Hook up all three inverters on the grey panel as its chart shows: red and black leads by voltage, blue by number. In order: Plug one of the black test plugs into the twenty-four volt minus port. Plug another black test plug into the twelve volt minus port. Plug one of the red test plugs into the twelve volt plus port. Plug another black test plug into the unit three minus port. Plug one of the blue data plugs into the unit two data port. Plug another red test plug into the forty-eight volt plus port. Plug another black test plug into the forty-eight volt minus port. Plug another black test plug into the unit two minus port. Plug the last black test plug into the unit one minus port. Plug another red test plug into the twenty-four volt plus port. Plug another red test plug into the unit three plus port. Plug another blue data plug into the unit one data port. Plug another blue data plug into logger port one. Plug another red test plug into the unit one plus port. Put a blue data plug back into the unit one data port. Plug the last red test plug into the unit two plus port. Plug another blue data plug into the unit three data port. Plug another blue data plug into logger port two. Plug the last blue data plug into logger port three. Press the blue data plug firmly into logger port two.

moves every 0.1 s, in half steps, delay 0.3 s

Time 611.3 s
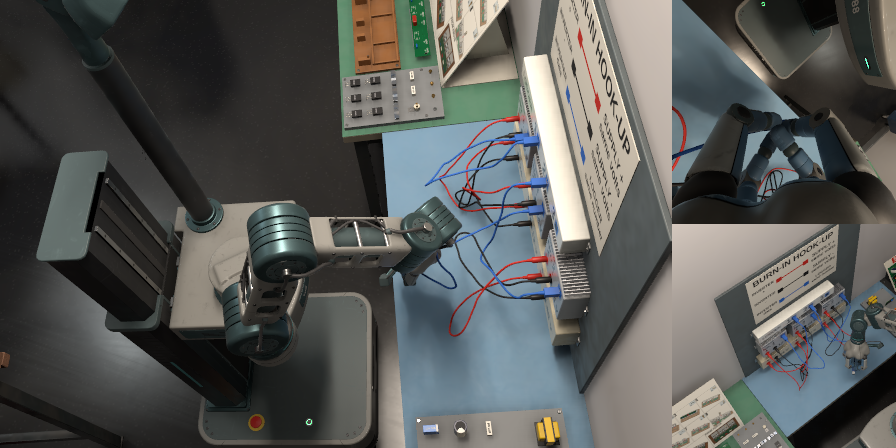C560 R481808403476594524502475597000t500483655i506500650m500490637r479500656e438716366

R499394483503580503500
R510402480506584503500
R519412476506588503500e453500489
R527420473508592500500
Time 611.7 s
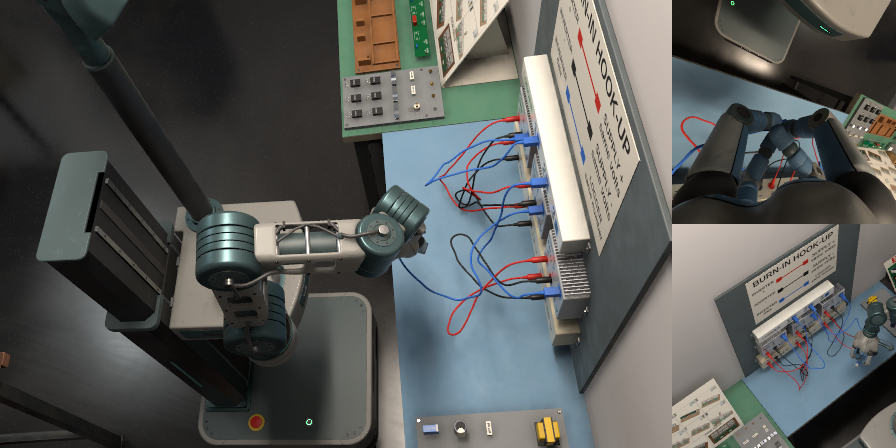C560 R479785401493594533550475583000t500483655i504500649m500489636r480500656e421713362

R533424473511592497500
R546434474513590495500
R557448476512590492500
R571462478511588485500
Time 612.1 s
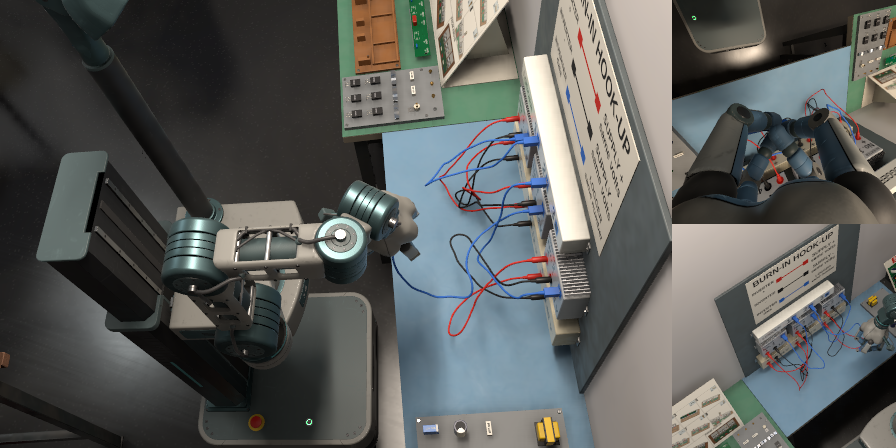C560 R484768396517592535589471534000t500482655i503500648m500488635r480500656e410713361

R580472481509586481500
R587482482512580478500
R590490482510570477500
R594500486503550476500
